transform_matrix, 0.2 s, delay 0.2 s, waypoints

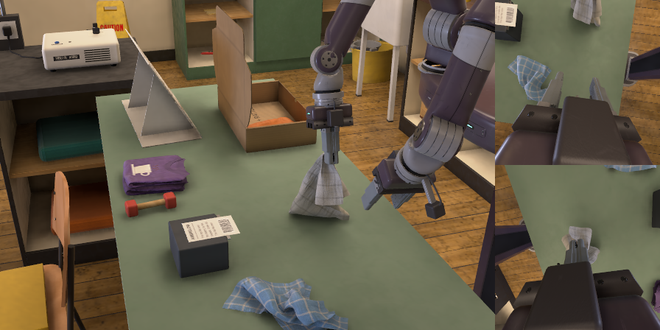R 440 -1 188, 1 31 -95, 100 1 1, 2. L 429 235 211, 9 -55 -83, -99 0 -11, 53. Base. Camera 924 1137 815, -22 -86 -47, -97 25 -1
right matrix: -0.012 1.000 0.012 0.440 0.952 0.007 0.306 -0.001 0.306 0.015 -0.952 0.188; gripper: 0.002
left matrix: -0.063 -0.994 0.094 0.429 -0.837 0.001 -0.547 0.235 0.543 -0.113 -0.832 0.211; gripper: 0.053
base: 0.000 0.000 0.000

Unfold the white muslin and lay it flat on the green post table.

right matrix: -0.021 1.000 0.013 0.426 0.927 0.015 0.376 -0.016 0.375 0.020 -0.927 0.235; gripper: 0.006
left matrix: -0.055 -0.994 0.092 0.423 -0.850 -0.002 -0.527 0.214 0.524 -0.107 -0.845 0.230; gripper: 0.057
